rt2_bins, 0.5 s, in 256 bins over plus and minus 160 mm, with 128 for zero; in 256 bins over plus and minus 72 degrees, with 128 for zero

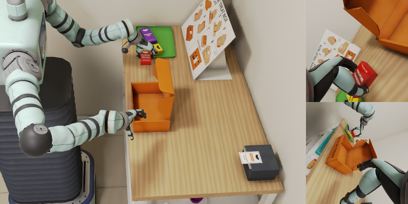R 429 -276 1011, 43 0 -90, 46 86 22, 81, tips 12 -10 103, 18 89 104, 4 90 106. L 499 170 973, 2 21 -98, -100 5 -1, 46, tips 12 -10 104, 18 -68 106, 3 -68 105. Base. Camera 330 -1228 2190, 11 67 -73, 99 -9 6

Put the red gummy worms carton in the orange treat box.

0 128 128 128 128 128 128 0 128 128 128 128 128 128 128 128 128 94 31 130 128 128 131 157 128 128 128 128 128 128 128 128 128 128 128 128
